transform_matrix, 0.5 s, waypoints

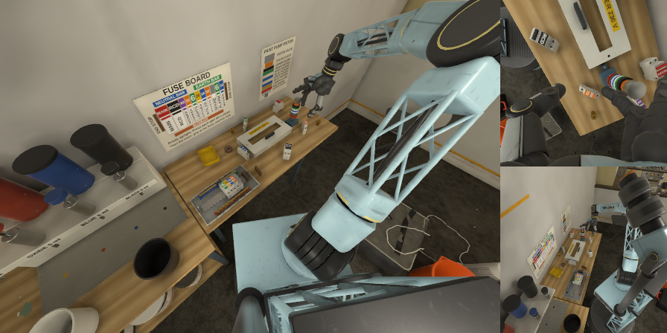R 698 -211 196, 0 24 -97, 100 7 2, 66, tips 0 -45 176, 30 124 157, 0 43 178, -30 124 157. Camera 10 193 756, 55 -8 -83, -15 -99 0
matrix: -0.075 0.997 -0.003 0.698 0.968 0.074 0.240 -0.211 0.240 0.016 -0.971 0.196; gripper: 0.066; thumb: 0.000 -0.045 0.176; index: 0.030 0.124 0.157; middle: 0.000 0.043 0.178; ring: -0.030 0.124 0.157

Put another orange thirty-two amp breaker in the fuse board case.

matrix: 0.266 0.961 0.079 0.730 0.940 -0.276 0.198 -0.256 0.212 0.022 -0.977 0.116; thumb: 0.000 -0.046 0.176; index: 0.030 0.124 0.158; middle: 0.000 0.043 0.179
